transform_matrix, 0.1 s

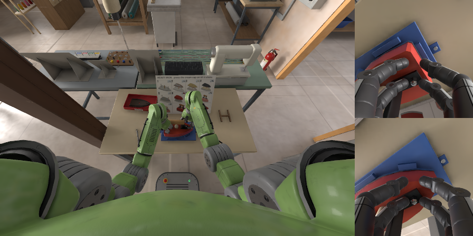R 472 -71 89, -10 6 -99, -52 -85 0, 15, tips 18 -15 146, 18 16 147, -18 16 146, -18 -16 146. L 441 82 89, 10 -6 -99, 52 85 0, 15, tips 18 16 147, 18 -16 147, -18 -16 146, -18 16 146. Base. Head 0 60. Camera 99 0 827, 50 0 -87, 0 -100 0
right matrix: 0.846 -0.524 -0.098 0.472 -0.521 -0.852 0.055 -0.071 -0.112 0.004 -0.994 0.089; gripper: 0.015; thumb: 0.018 -0.015 0.146; index: 0.018 0.016 0.147; middle: -0.018 0.016 0.146; ring: -0.018 -0.016 0.146
left matrix: -0.846 0.523 0.102 0.441 0.519 0.852 -0.062 0.082 -0.120 0.001 -0.993 0.089; gripper: 0.015; thumb: 0.018 0.016 0.147; index: 0.018 -0.016 0.147; middle: -0.018 -0.016 0.146; ring: -0.018 0.016 0.146
base: 0.000 0.000 0.000
head: 0.001 1.049

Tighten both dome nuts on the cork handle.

right matrix: 0.846 -0.524 -0.098 0.471 -0.522 -0.851 0.054 -0.071 -0.111 0.006 -0.994 0.084; gripper: 0.012; thumb: 0.018 -0.013 0.146; index: 0.018 0.012 0.146; middle: -0.018 0.014 0.146; ring: -0.018 -0.014 0.146
left matrix: -0.847 0.523 0.101 0.442 0.519 0.853 -0.061 0.082 -0.118 0.001 -0.993 0.088; gripper: 0.011; thumb: 0.018 0.013 0.147; index: 0.018 -0.013 0.147; middle: -0.018 -0.014 0.146; ring: -0.018 0.014 0.146
head: 0.001 1.047
